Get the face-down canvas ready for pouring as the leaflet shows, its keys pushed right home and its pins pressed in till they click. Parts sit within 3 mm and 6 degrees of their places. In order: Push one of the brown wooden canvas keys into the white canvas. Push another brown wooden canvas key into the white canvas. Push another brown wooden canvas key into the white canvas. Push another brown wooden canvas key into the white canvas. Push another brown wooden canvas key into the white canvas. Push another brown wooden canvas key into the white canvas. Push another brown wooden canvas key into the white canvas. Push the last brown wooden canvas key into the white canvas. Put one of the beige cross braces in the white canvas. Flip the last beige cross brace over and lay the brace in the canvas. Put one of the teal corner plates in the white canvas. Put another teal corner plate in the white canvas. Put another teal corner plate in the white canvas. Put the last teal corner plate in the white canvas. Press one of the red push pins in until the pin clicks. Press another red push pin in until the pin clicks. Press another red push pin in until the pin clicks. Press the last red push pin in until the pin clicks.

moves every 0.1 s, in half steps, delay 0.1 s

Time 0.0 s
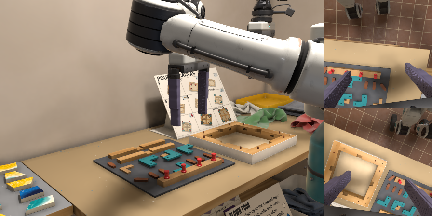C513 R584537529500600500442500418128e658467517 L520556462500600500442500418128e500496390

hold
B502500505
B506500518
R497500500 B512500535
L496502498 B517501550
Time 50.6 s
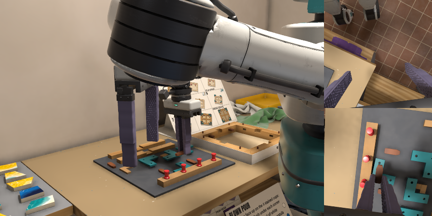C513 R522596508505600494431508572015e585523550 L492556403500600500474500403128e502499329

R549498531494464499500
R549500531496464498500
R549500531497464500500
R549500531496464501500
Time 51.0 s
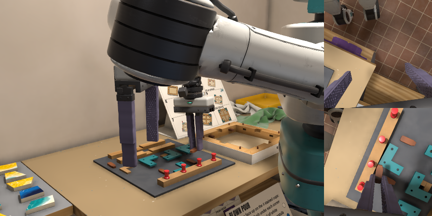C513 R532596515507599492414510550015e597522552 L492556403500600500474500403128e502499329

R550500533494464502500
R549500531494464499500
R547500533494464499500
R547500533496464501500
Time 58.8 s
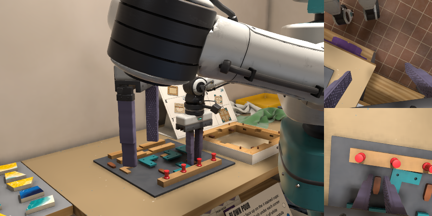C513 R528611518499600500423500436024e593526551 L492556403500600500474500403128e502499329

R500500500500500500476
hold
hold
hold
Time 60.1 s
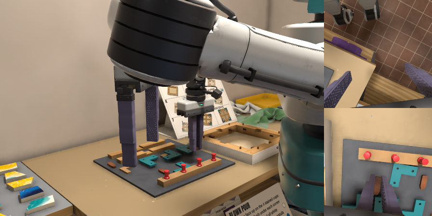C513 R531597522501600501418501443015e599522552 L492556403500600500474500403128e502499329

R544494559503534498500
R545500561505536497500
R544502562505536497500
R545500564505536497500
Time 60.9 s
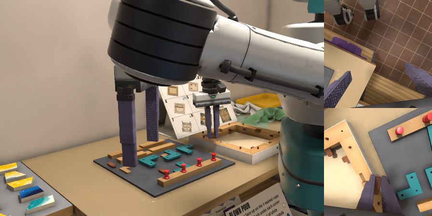C513 R550596549507600506401507493015e620519550 L492556403500600500474500403128e502499329

R547500563506536498500
R545500561508536497500
R545500561509534499500
R547500563507534500500e529500492
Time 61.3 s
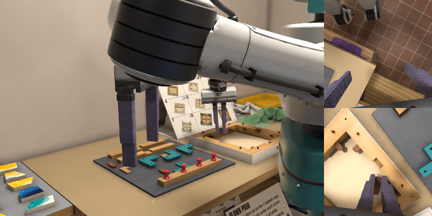C513 R560596563510599509402508520015e627517548 L492556403500600500474500403128e502499329

R547500563507536500500e527502493
R544500562509536499500
R544500562509534499500
R547500563509534499500
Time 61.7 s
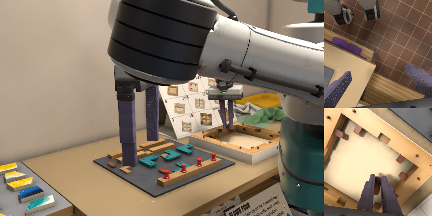C513 R570596576513599511411507546015e632517546 L492556403500600500474500403128e502499329

R545498561510534500500
R545500561510534500500
R543502560510534500500
R536510551507528500500
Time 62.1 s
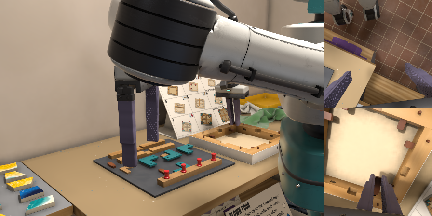C513 R580596590516598514426503567015e634516545 L492556403500600500474500403128e502499329

R528520539506522501500
R516526523506512501500
R507524510503504500500
R501512502
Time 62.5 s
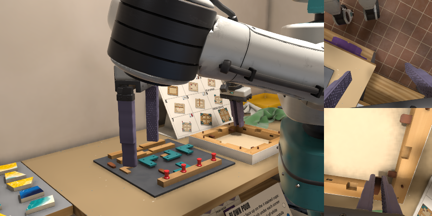C513 R584601596517597515434500575015e633516546 L492556403500600500474500403128e502499329

R500504500500500500500
hold
hold
R502512499
R502524499
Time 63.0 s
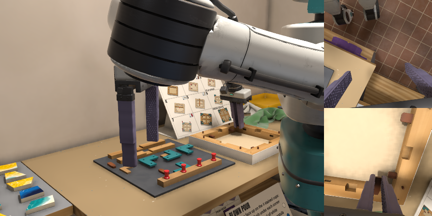C513 R584603596517597515434500575015e633516546 L492556403500600500474500403128e502499329

R501530502502500499500
R501528502
R502518503
R505508504
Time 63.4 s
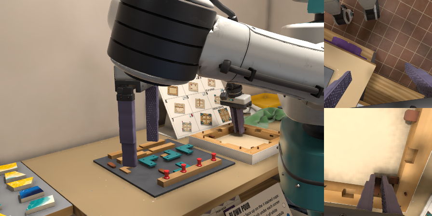C513 R585608596518597516434500575015e631516547 L492556403500600500474500403128e502499329

R505504504
R504504502500502500508
R503502500496502505500
R502498499491500511500e514504495
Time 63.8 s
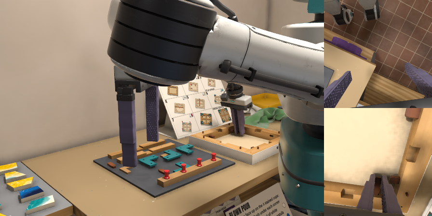C513 R585609596516598514434500575015e632516546 L492556403500600500474500403128e502499329

R503494500485500518500
R501492502482500520500
R505492507485500518500
R507494510491500511500
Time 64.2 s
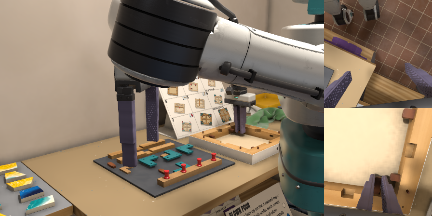C513 R586607597503600503434500575015e635517545 L492556403500600500474500403128e502499329

R511496509496500505500
R515498511
R514500512
R510500507
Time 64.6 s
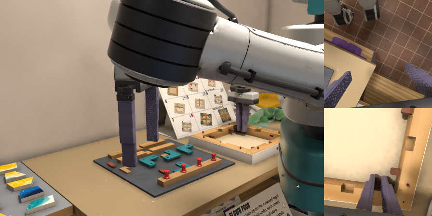C513 R589607599501600501434500575015e635517545 L492556403500600500474500403128e502499329

R504500502
hold
hold
R500500500498500501514
R500500500498500501509
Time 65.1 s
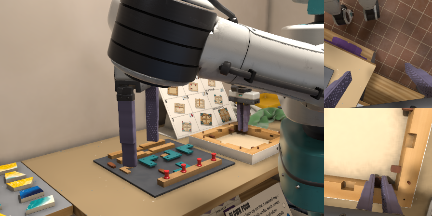C513 R589607600501600501434500575015e635516545 L492556403500600500474500403128e502499329

hold
hold
R500496500
R499488498
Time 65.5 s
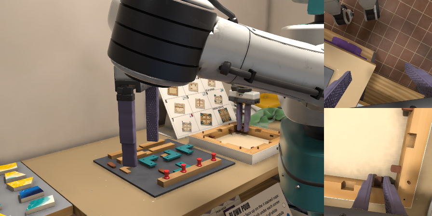C513 R589607600501600501434500575024e635516545 L492556403500600500474500403128e502499329

R497474495
R494456492
R488450476e519498492
R479456456e524502488
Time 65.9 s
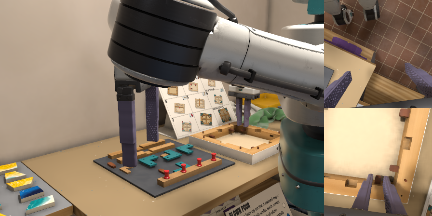C513 R588599597501600501434500575024e638516543 L492556403500600500474500403128e502499329

R471466438
R465476422
R462482412499500498500
R461484410
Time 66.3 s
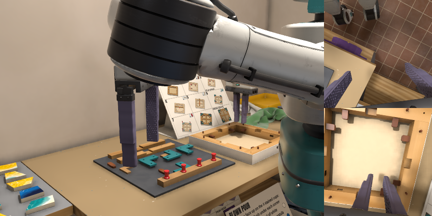C513 R581592581501600502434499575024e643515541 L492556403500600500474500403128e502499329

R461484413e503500498
R464486418e498508501
R469488431
R478492452
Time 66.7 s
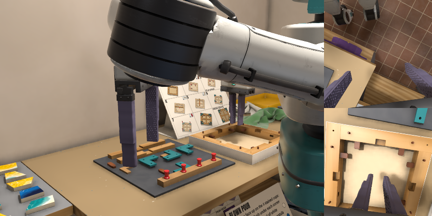C513 R573589564501600502434499575024e644515540 L492556403500600500474500403128e502499329

R489496474
R495498489
hold
hold
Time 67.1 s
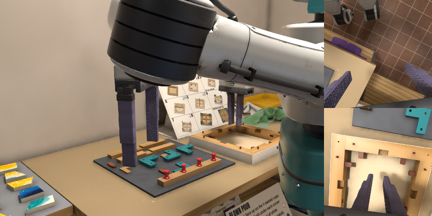C513 R572589560501600501434500575024e643515541 L492556403500600500474500403128e502499329

hold
B500500503
B500500514
B500500530
R497500500 B500500545
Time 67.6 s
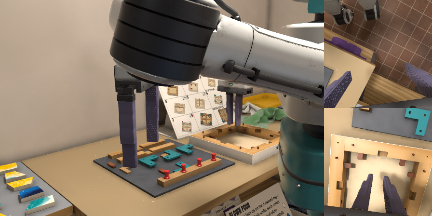C513 R567589559501600501432500574024e638515542 L492556400500600500477500403128e506499325

L500500497 B500500557
R499500498 L500500497 B500500565
R499500498 B500500569
B500500570
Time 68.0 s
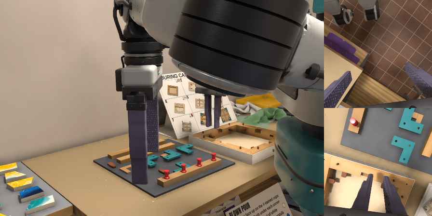C513 R542589551501600501420500560024e612515547 L496556380500600500494500400128e525499308

B500500567
B500500560
B500500549
R501500502 B500500536
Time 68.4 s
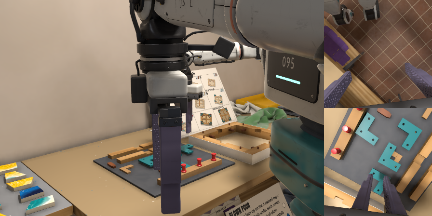C513 R516589537501600501410500544024e587515547 L505556361500600500514500401128e545499296

B500500521
R501500502 L500500503 B503500507
R504500502 B513500500
B528500499
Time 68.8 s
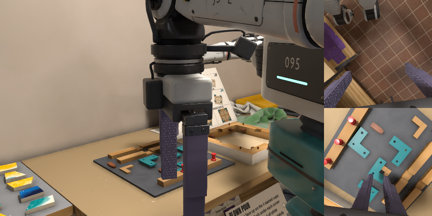C513 R509589533501600501408500539024e581515546 L507555356500600500519500402128e547499294

B538500500
B538500501
B527500501
B511500499
